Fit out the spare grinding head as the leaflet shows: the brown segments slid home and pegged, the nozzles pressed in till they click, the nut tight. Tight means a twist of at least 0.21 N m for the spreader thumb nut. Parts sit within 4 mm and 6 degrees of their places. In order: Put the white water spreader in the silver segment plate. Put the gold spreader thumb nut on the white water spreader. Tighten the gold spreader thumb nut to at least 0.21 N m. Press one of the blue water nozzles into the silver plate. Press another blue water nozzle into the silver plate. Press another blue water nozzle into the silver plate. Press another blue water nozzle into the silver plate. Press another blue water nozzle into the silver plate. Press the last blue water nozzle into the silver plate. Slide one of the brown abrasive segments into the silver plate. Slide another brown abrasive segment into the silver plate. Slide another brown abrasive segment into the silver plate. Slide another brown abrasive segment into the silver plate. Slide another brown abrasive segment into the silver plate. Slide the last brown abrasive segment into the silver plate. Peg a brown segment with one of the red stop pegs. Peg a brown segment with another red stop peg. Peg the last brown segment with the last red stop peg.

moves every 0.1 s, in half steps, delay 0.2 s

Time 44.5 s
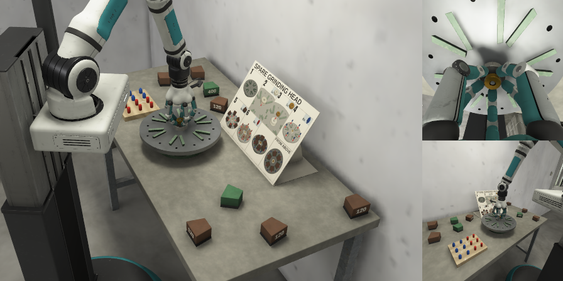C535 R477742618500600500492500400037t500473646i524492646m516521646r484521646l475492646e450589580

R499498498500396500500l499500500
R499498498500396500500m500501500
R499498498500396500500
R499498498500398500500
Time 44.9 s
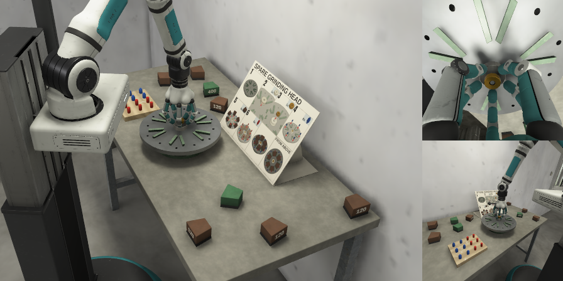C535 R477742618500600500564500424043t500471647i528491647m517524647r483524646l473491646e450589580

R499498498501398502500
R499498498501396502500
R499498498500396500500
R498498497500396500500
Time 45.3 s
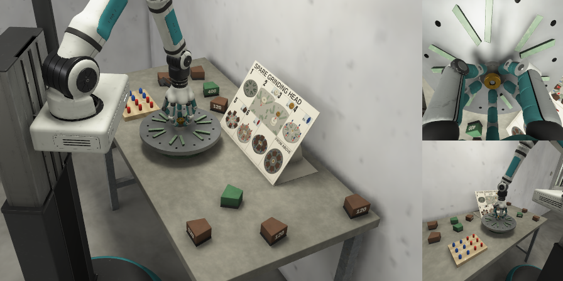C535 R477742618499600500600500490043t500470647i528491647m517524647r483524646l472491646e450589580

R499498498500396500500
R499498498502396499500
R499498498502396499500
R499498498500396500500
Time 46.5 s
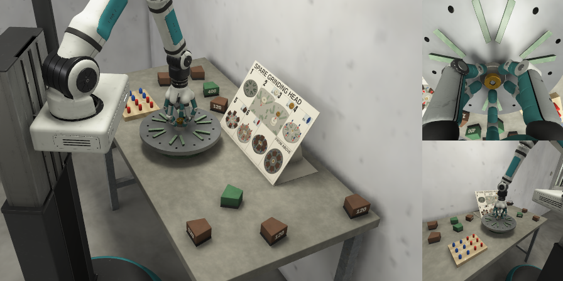C535 R477742618500600500437500578043t500470647i528491647m517524647r483524646l472491646e450589580

R499498498500396500500
R496498498500396500500
R496498498500396500500
R499498498502396499500
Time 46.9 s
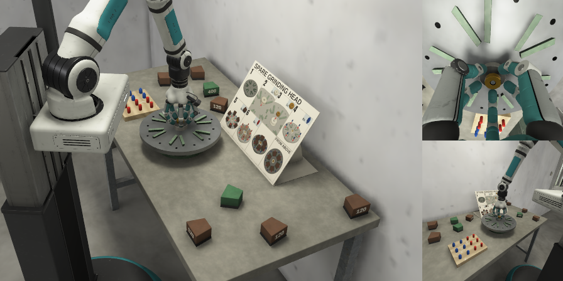C535 R478742618500600500401500512043t500470647i528491647m517524647r483524646l472491646e450589580

R499498498502410499500
R499498498500448500500
R499498498
R499498498500498500500
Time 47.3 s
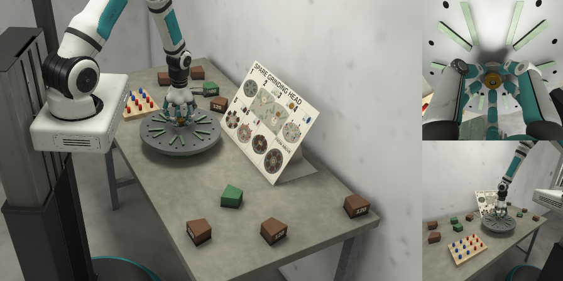C535 R477742618500600500422500438043t500470647i528491647m517524647r483524646l472491646e450589580

hold
Rt500503500i497501500m499498500r501498500l501501500
Rt500506500i494502500m497495500r503495500l505502500
Rt500509500i491503500m495492500r505493500l508503500
Rt500511500i492503500m493491500r507491500l510503500
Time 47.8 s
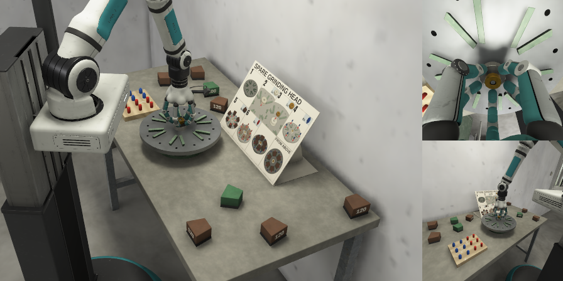C535 R477742618500600500424500435041t500472647i527491647m517523647r483523646l473491646e450589580

Rt500505500m496496500r503496500l507502500
Rt500500499i499500499m499499500l505501500
Rt500504498i495501497m497495497r503496497l503501498
Rt500508496i490503495m494491495r506492495l507502496
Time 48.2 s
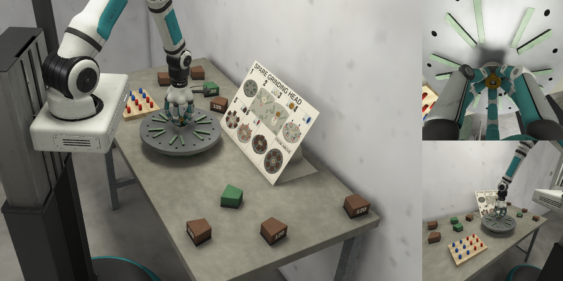C535 R477742618500600500424500436027t500479647i521494648m513518648r487518648l480494647e450589580

Rt500511495i486505493m491488492r508489493l511504493
Rt500511495i485505493l511504494
R498498497500514500500i486504493m491488493r509489494
R498498497500552500500
R498498497500588500500
R498498497500604500500
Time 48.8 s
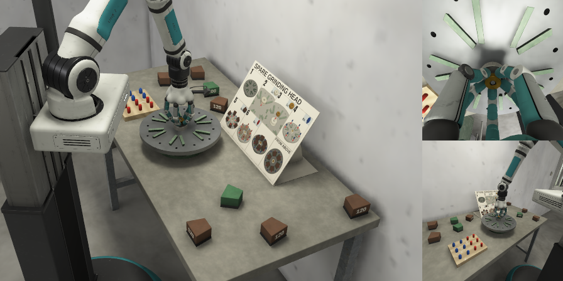C535 R477742618500600500421500439025t500480647i519494647m512516647r488516646l481494646e450589580

R499498498500606500500
R499498498500606500500
R498498497500606500500
R498498497500606500500
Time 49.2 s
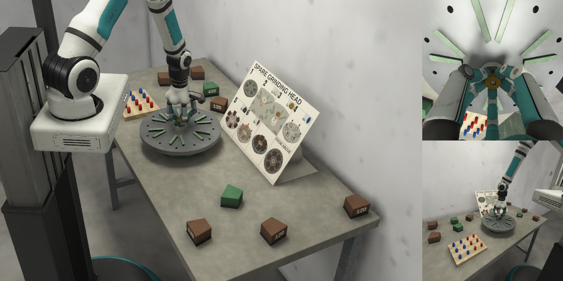C535 R477742618500600500401500515024t500480647i519494647m513516647r488516647l481494646e450589580

R499498498500606500500
R499498498500606500500
R497498500500606500500
R497498500500606500500
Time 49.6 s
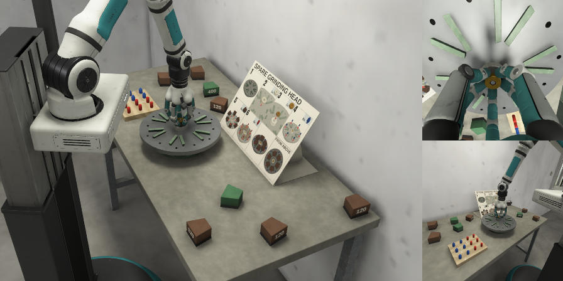C535 R478742618500600500434500575024t500480647i519494647m513516647r488516647l481494646e450589580

R499498498500606500500m490489493r509490493l511502494
R499498498500606500500
R497498500500606500500
R497498500500606500500
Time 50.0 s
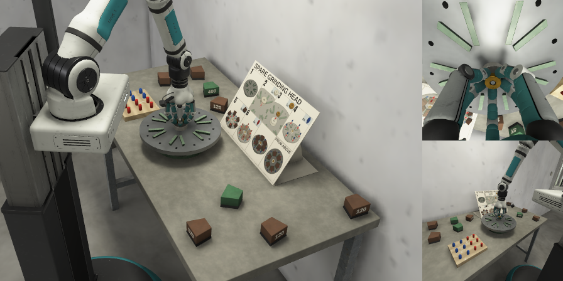C535 R478742618500600500507500600024t500480647i519494647m513516647r488516647l481494646e450589580

R499498498500606500500
R499498498500604500500
R499498498500604500500
R499498498500606500500
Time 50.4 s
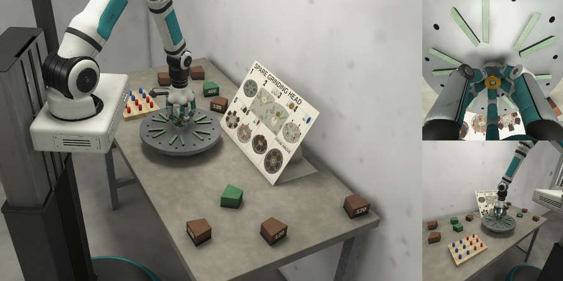C535 R477743618500600500576501565024t500480647i519494647m512516647r488516647l481494646e450589580

R499498498502606499500
R499498498502606499500
R499498498500606500500
R499498498500606500500
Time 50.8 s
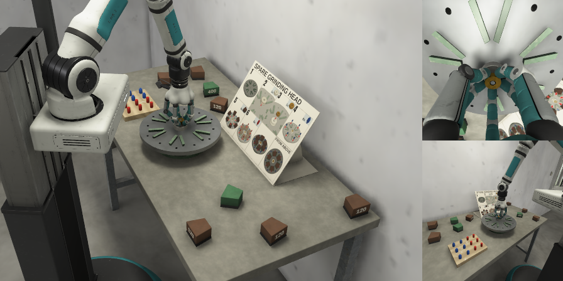C535 R477743618500600500600500492024t500480647i519494647m512516647r488516647l481494646e450589580

R499498498500606500500
R499498498500606500500
R499498498500606500500
R499498498500606500500
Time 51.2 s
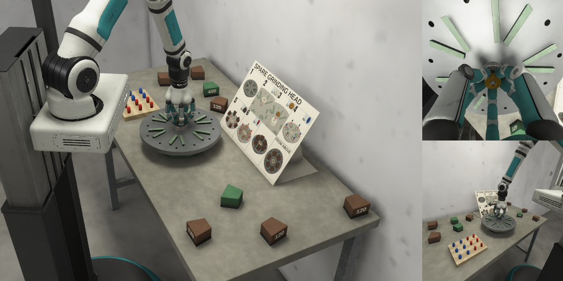C535 R477743618500600500564500423024t500480647i519494647m512516647r488516647l481494646e450589580

R499498498500606500500
R499498498500602500500
R499498498500570500500
R499498498500528500500
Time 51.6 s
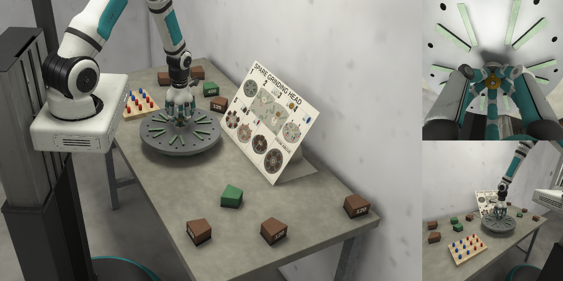C535 R477743618500600500490500401024t500480647i519494647m512516647r488516647l481494646e450589580

hold
hold
Rt500506497i492503497m495493496r506494496l507502497
Rt500501499i499500499m499499499r501499499l501500499
Rt500499500i501500500m500501500r500501500l499500500
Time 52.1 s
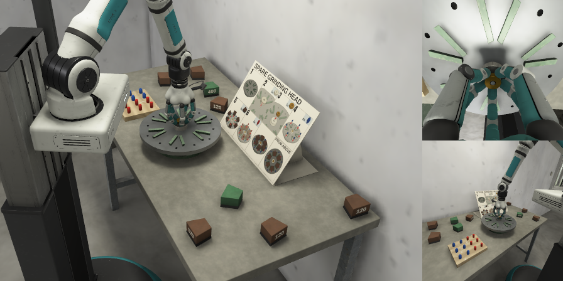C535 R477743618500600500460500408025t500480647i520494647m512517647r488516647l481494646e450589580

hold
R498498497500498500500t500499500m500501500r500501500l499500500
R499498496502490499500t500499500i501500500m501501500r499501500
R499498498502456499500t500496500i504498500m502503500r498503500l496498500
R499498498500418500500t500492499i507497499m504506499r496506499l492497500
R499498498500400500500l492497500
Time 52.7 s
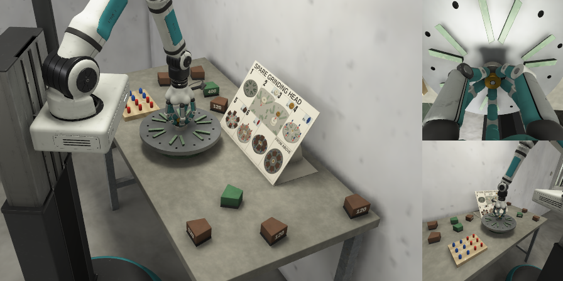C535 R477743618500600501467501406029t500478647i522493647m513518647r486518647l479493647e450589580

R499500498500398500500l495499501
R499498498500398500500t500499500i502500500l499500500
R499498498500398500500
R499498498500398500500
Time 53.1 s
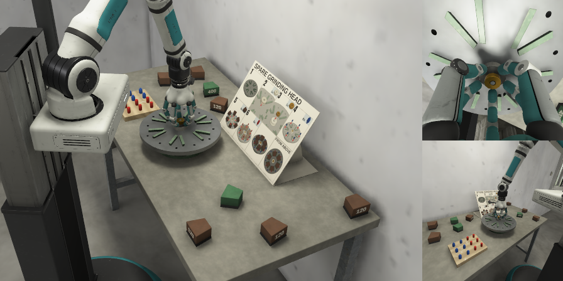C535 R477743618500600500538500408043t500470646i528491646m517524647r483523646l471491647e450589580

R498498497500398500500
R498498497500396500500
R499498498500394500500
R499498498500394500500
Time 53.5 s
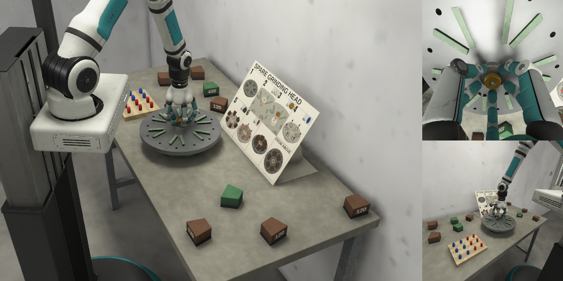C535 R477743618500600500592500460043t500470646i528491646m517524647r482524646l472491646e450589580

R499498498500394500500
R499498498500394500500
R499498498500392500500
R499498498500392500500
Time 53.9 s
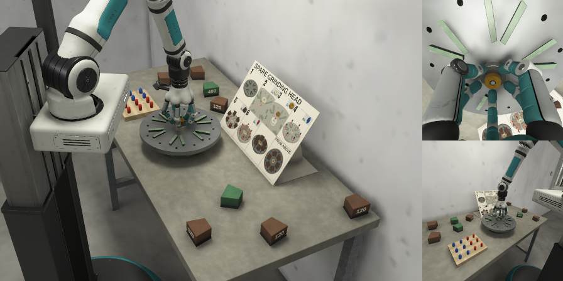C535 R477743618500600500596500529043t500470646i528491646m517524647r482524646l472491646e450589580

R499498498500394500500
R499498498500398500500
R499498498500432500500
hold
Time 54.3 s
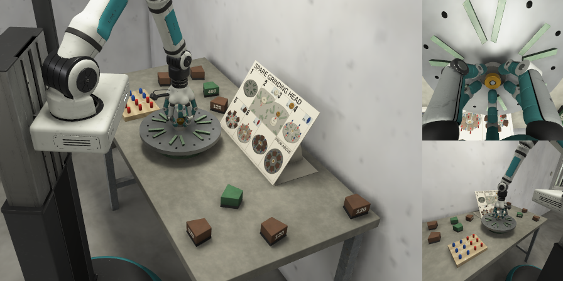C535 R477743618500600500546500589043t500470646i528491646m517524647r482524646l472491646e450589580

R499498498500496500500
hold
hold
Rt500501500i499500500m499499500l501500500
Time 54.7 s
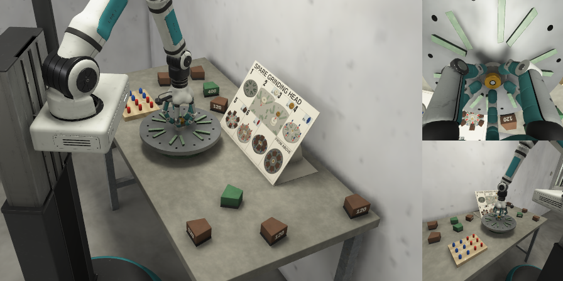C535 R477743618500600499517501599043t500470646i528491646m517524647r482524646l472491646e450589580

Rt500505500i496501500m497496500r503497500l504501500
Rt500508500i492502500m495493500r505494500l508503500
Rt500510500i490503500m494491500r506491500l510503500
Rt500506500i494502500m497495500r504495500l506502500
Rt500504498i494502497m496494497r504495497l506502497
Rt500509495i487504492m492488492r507490493l513504492
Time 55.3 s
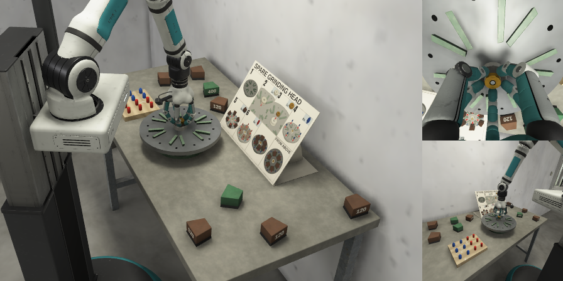C535 R477743618500600499517501598030t500478647i522493647m513519647r486519647l478493647e450589580

Rt500515491i480507487m487482486r512484488l520507487
R499498498500506500500t500513493i483506490m489484489r510486491l517506490
R498498497500540500500t500509495i487505493m492488492r507490494l513504493
R498496497500578500500
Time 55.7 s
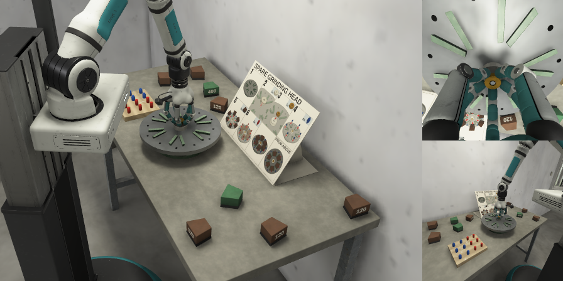C535 R477743618500600499517501598024t500480646i519493646m511516646r488516645l481494646e450589581

R499496498502598499500t500510495m491487492r507489493l514503492
R499498498502604499500t500511494i484506491m490485490r508487492l517504491
R499498498500604500500t500513493i482507489m489484488r509485490l518505489
R499498498500604500500t500514492m488483487r510485489l519505488
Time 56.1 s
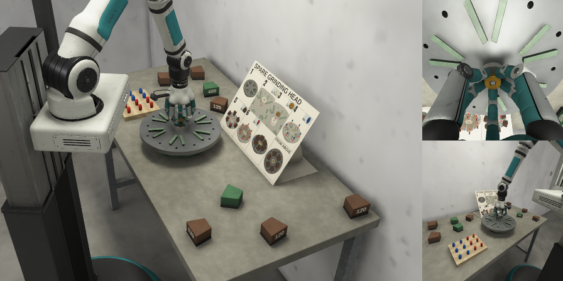C535 R477743618500600500561500579024t500480646i519493646m512516646r489516645l481494646e450589580

R499496498500604500500m488483488
R499496498500604500500i482507489r510485490
R499496498502604499500
R499496498502602499500
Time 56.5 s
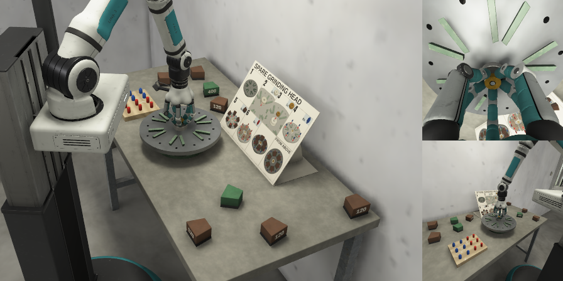C535 R477743618500600499600500503023t500480646i519493645m511516645r489516645l481494645e450589581

R499496498500590500500
R499496498500578500500
R499496498500572500500
R499496498500570500500t500510495i487506493m492488492r506490494l513504493
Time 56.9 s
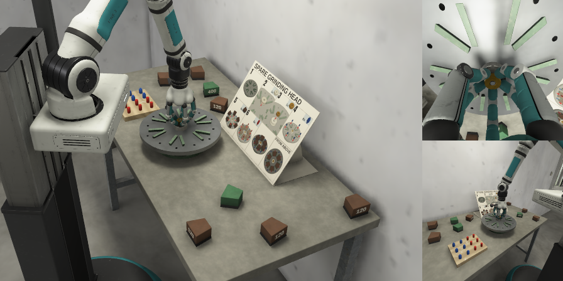C535 R477743618500600500582500443023t500480645i519493645m511516645r489516645l481494645e450589580

R499496498499570498500t500509495i488506493r505490494l513503493
R499496498499570498500m492489493
R499498498500570500500t500511494i486508492m490487491r506487493l515503492
R499496498500570500500t500512493i484510490m488486489r506485491l518503490
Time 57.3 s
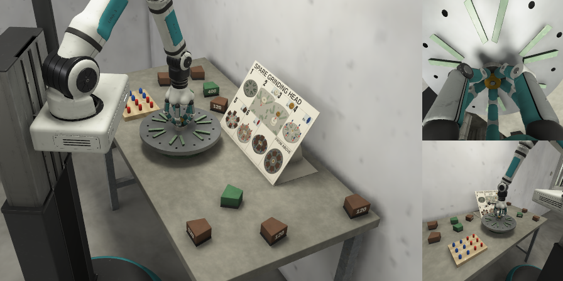C535 R477743618500600500541500409024t500480646i519492645m512516646r489517645l481494645e450589581

R499496498500570500500t500514492i483511488m485485488r506482490l520501489
R499496498502568499500i483512488m484486488r505481490l520500489
R498496497502546499500i484512489m483488488r503479489l520498489
Ri485513490m481490489r502478490l522495489
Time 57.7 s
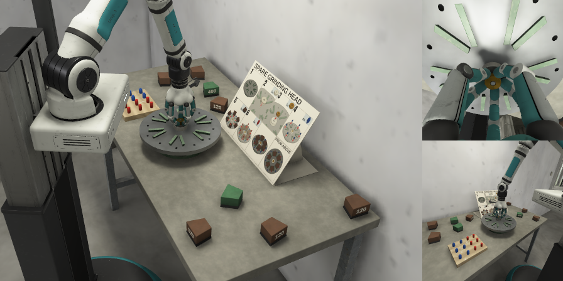C535 R477743618500600500485500401024t500481645i517492645m515513645r492519645l480498645e450589580

Ri486514490m480492489l522493489
Rm479492489l522492489
hold
Ri486515490m478493489r505481489l522492488
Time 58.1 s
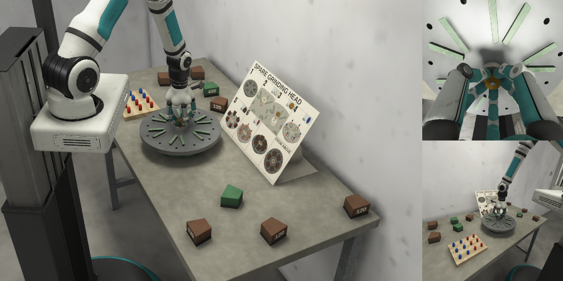C535 R477743618500600500472500404023t500481645i517491645m516512645r489517645l480498645e450589580

Rt500508496i491506495m488495494r504490494l513497494
Rt500501500i499500500m499499500r501499500l501501500
Rt500499500i500499500m501500500r500501500l500501500
Ri501500500l500501500
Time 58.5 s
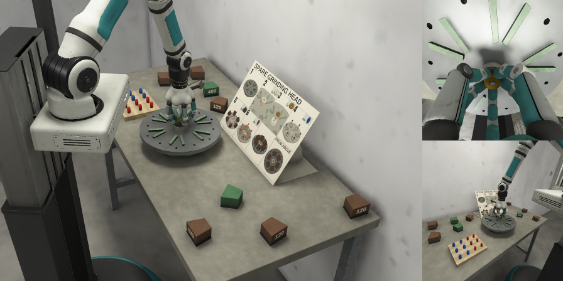C535 R477743618500600500472500404024t500480645i518492645m515513645r488516645l480495645e450589580

Rt500499499m500501499r499500499l500500499
Ri501500499l499500499
Rt500496499i503500499m501503499r497503499l496498499
Ri504500499m501504500r498503500
R499498498t500498500m501503500
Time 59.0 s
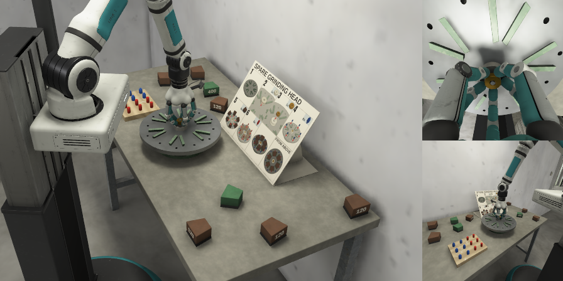C535 R477743618500600500472500404028t500478645i520490645m518514645r488518645l478497645e450589580

Rt500499501i502500501m500504501r499502501l498498501
Rt500498501i502501501m499504501r498501501l499498501
Rt500498501i503501501m499505501r498501501l499497501
Rt500498501i502501501m499504501r498501501l499498501
Ri502500501
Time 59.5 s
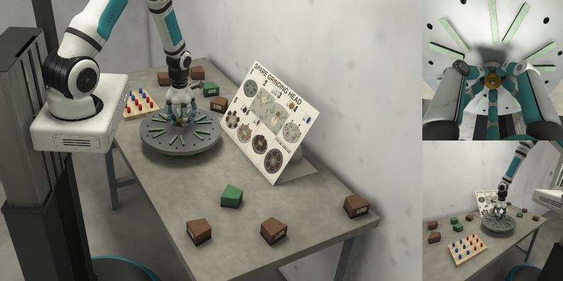C535 R477743618500600500471500404035t500474646i524490645m518518645r486521645l475494645e450589580

Rl499499501
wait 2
R497476500t500501500i499501500m499499500r501499500l502500500
R493456508500498500500m499500500r500500501l501500500
R475462541500492500500
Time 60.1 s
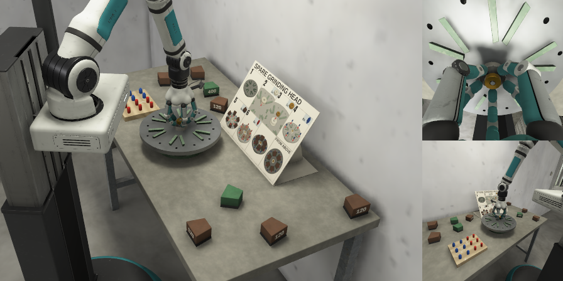C535 R477743618500600500471500404039t500472646i526491646m517522646r484522646l473492647e450588580

R454482576500484500500
R441498598498478501500
R437506606500478500500r500500499
R437510606500478500500
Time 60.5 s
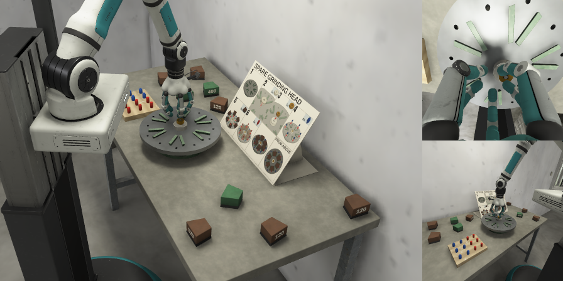C535 R471736630500600500480500402038t500473646i525492646m516522646r484522647l474492647e443588584

R437510606500478500500
R437510606503478500500
R437510606503476500500
R437510606501476502500
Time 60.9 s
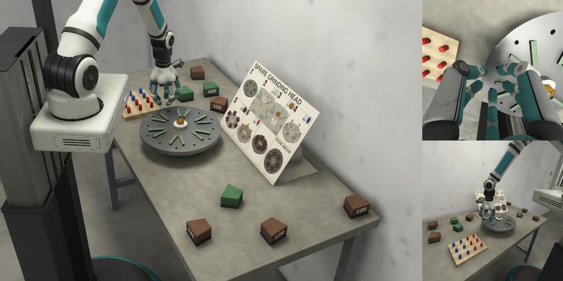C535 R459738651500600499494499400038t500473646i525492646m516522646r484522646l474492647e437594593

R438510608501478502500
R438512605503478500500
R440512601503478500500
R445510593503480500500
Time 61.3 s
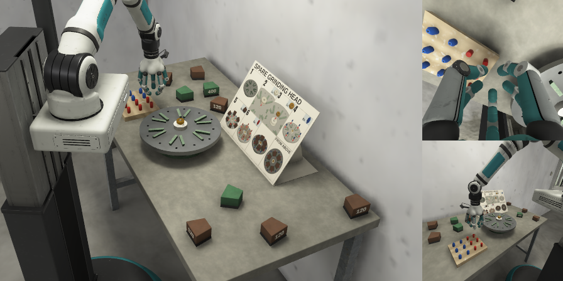C535 R446741674500600499512499401038t500473646i525492646m516522646r484522646l474492647e429607603

R452510583503482500500
R460512567503486500500
R469514553500488500500
R479514535500492500500
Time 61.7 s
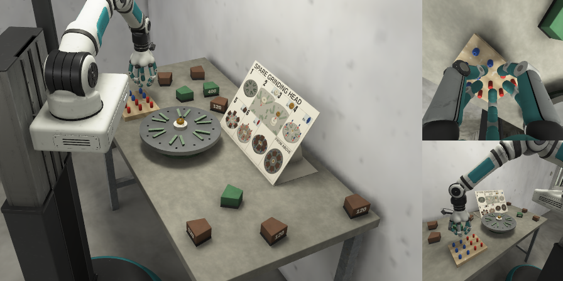C535 R434744695500600500527500404038t500473646i525492646m516522646r484522646l474492647e422623611

R487514522503496500500
R494506509503498500500
R498500501
hold
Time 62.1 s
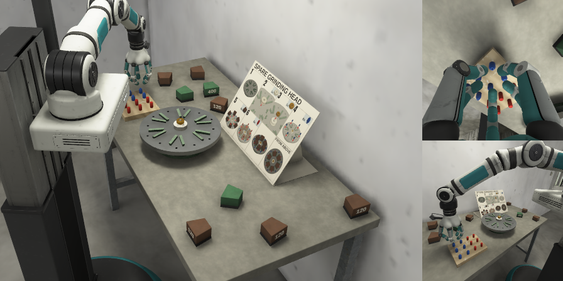C535 R428747705500600500533500406038t500473646i525492646m516522646r484522646l474492647e420636614

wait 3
R502498496
hold
R502496496
hold
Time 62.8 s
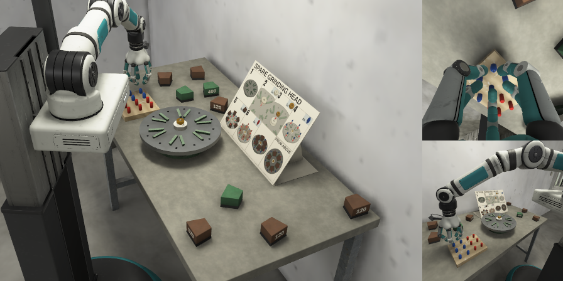C535 R428748705500600500533500406038t500473646i525492646m516522646r484522646l474492647e420637614

hold
R502518496t500501500m500499500r501499500l502501500
R501538494t500505500i496501500m498496500r502497500l505502500
R501546494
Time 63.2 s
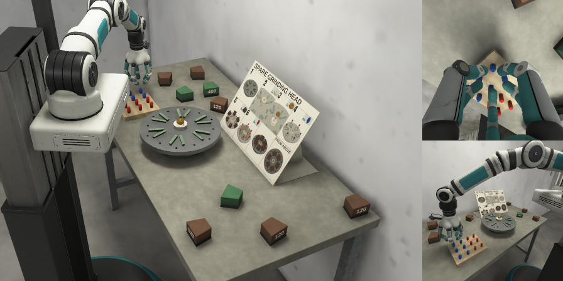C535 R428747705500600500533500406038t500473646i525492646m516522646r484522646l474492647e420637614

R500542497t500505500m497496500r502497500l505502500
R500534497t500504500i496501500m497496500r503496500l504501500
R499524496
R499510496t500502499i498501499m498498499r501498499l504501498
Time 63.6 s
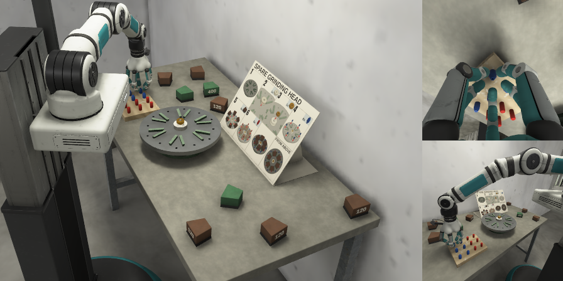C535 R429757705500600500533500406030t500478646i522493646m514519646r486520646l479493647e420645615

Rt500506497i493502496m495494496r504494496l509503495
R500498497t500499500i499500500m499500500r501499500l499500500
Rt500498501m501501501l497499501
Rt500498502i503499502m502502502r498503502l497499502
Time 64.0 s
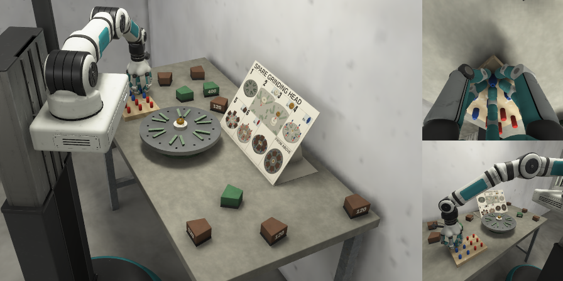C535 R429760705500600500533500406021t500482645i518494645m511515645r488516645l484495645e420648615

Rt500503501i499501501m499498501r501499501l502501501
Ri497501501r502497501
R502496499t500505500m497496500l504501500
Rt500505500i495501500m497496500r503496500l505501500
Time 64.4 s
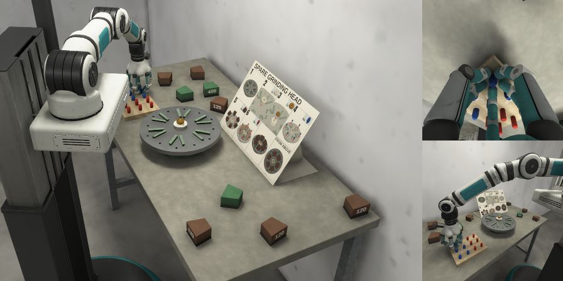C535 R429760705500600500533500406022t500482647i518494646m511515646r488516646l483495646e420648615

R500498497t500505500i495502500m497496500r504495500l505501500
Rt500500499i495502500m500500499r504495500l505501500
Rt500503498i497501498m497496498r502497498l503501498
Rt500508496i491503494m493490494r506492494l509503494
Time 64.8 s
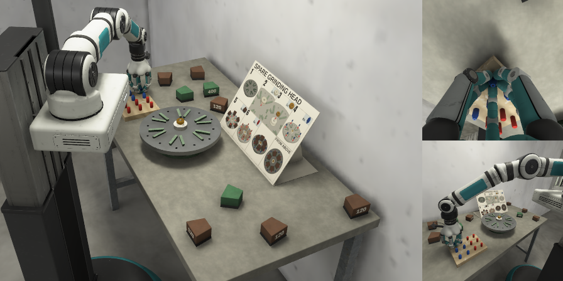C535 R429760705500600500533500406013t500486648i514495647m509512648r491512647l487496647e420648615

Rt500513493i484505489m489485489r509487489l516505489
Rt500515492i480506487m487482487r512483487l519506487
Rt500515491
R499492496m488483487
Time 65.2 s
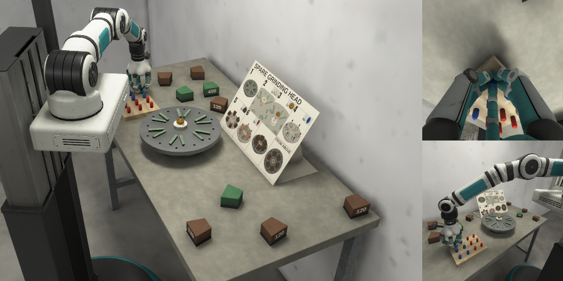C535 R429760705500600500533500406011t500487647i513496646m508511647r492511647l488496646e420648615

R499470496
R502442496
R505412494
R515402484
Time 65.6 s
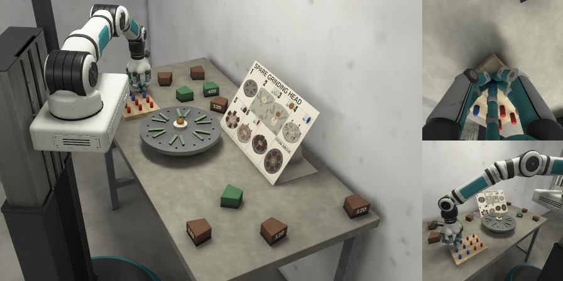C535 R429756705500600500533500406010t500488647i513496646m508511647r492511647l488496646e420646615

R547426456
R580462426
R595484413
R595490410
